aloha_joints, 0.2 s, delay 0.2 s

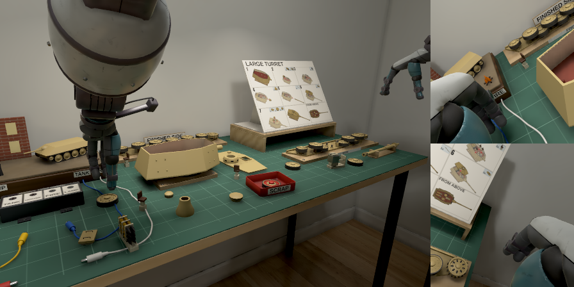R joints 59 60 -27 129 -132 89 -133, 628 -294 221, 0 0 -100, 100 0 0, 119, tips 21 -14 152, 30 130 154, 6 130 155. L joints 63 98 -69 90 87 -23 13, 552 788 59, 1 1 -100, -97 -24 -1, 58, tips 21 -19 153, 29 -97 154, 5 -97 155. Torso joints 463. Camera -134 773 331, 89 -35 -28, -36 -93 1
[1.101, 1.703, -1.199, 1.572, 1.522, -0.398, 0.234, 0.49, 0.021, -0.019, 0.153, 0.029, -0.097, 0.154, 0.005, -0.097, 0.155, 1.035, 1.043, -0.473, 2.259, -2.298, 1.554, -2.329, 1.00, 0.021, -0.014, 0.152, 0.030, 0.130, 0.154, 0.006, 0.130, 0.155, 0.463]

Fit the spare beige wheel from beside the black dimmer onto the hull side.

[1.102, 1.713, -1.237, 1.561, 1.665, -0.358, 0.066, 0.49, 0.021, -0.018, 0.153, 0.029, -0.097, 0.154, 0.006, -0.097, 0.155, 1.034, 1.044, -0.473, 2.260, -2.298, 1.554, -2.328, 1.00, 0.021, -0.014, 0.152, 0.030, 0.130, 0.154, 0.006, 0.130, 0.155, 0.463]
